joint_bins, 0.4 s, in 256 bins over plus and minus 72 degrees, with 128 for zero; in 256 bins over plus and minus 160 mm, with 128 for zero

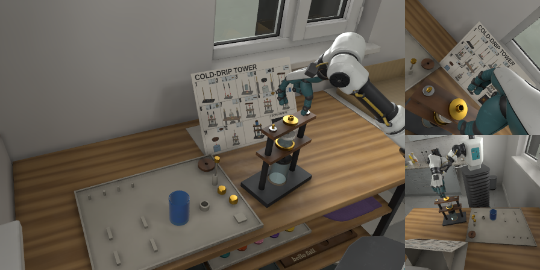R joints 22 52 123 44 -99 34, 461 -401 305, -1 0 -100, 98 -20 -1, 57, tips 15 11 124, 24 82 125, 6 82 125, -10 40 64, -22 39 59. Torso joints 372. Base. Camera 121 430 825, 50 -63 -60, -76 -65 4

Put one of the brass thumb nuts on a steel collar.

130 124 130 125 124 127 152 128 128 128 128 128 128 128 128 128 128 128 129 128 128 128 128 131 164 120
